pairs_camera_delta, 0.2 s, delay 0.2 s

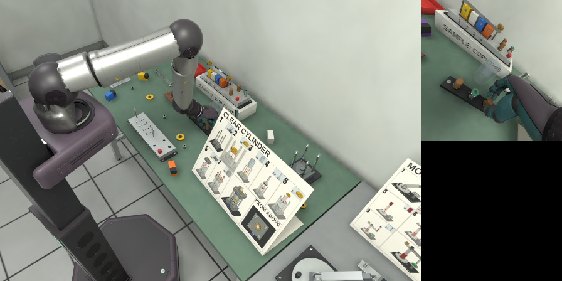R -16 -70 1348, 4 64 77, 79 -49 37, 20, tips 15 29 124, 23 65 125, 7 64 125, -10 40 66, -22 40 59. Base. Camera 1009, 0 -66 -75

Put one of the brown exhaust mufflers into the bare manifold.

position x=+0 y=+2 z=+2 grip=-15 thumb thumb_x=+0 thumb_y=+7 thumb_z=+0 index index_x=+0 index_y=-8 index_z=+0 middle middle_x=+0 middle_y=-8 middle_z=+0 ring ring_x=+0 ring_y=+0 ring_z=+0 little little_x=+0 little_y=+0 little_z=+0
